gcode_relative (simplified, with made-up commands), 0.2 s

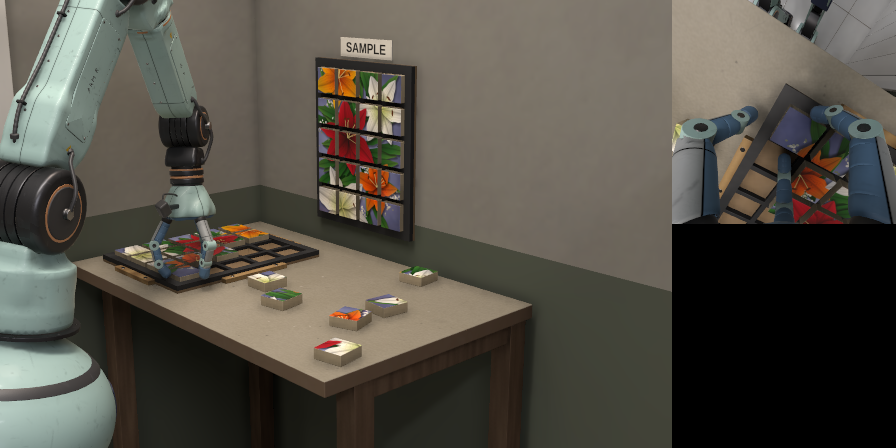R 319 157 30, -9 -13 -99, 0 99 -14, 73, tips 0 -42 147, 36 21 147, -42 25 148. Base. Camera -569 -1232 542, 64 72 -26, 75 -67 -1

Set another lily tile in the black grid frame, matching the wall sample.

G91 G1 X0.0 Y0.0 Z1.4 A0.0 B0.0 C0.0 S69.1
M100 (middle) 6.1 -4.0 -1.0
